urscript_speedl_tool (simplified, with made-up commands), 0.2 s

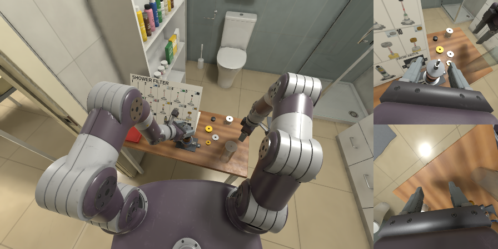R 319 726 419, 0 100 0, -64 0 -77, 64. L -1 645 413, 57 62 54, 68 0 -73, 64. Base. Head 0 56. Camera 816, 0 83 56, 100 0 0

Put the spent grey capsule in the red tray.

right: speedl(in_tool([0.000, 0.000, 0.000, 0.00, 0.00, 0.00]), a=5)
right: rq_move(82)
left: speedl(in_tool([-0.001, -0.001, -0.002, 0.02, 0.03, 0.02]), a=5)
left: rq_move(189)
set_base([0.000, 0.000, 0.00])
set_head([0.00, 0.00])
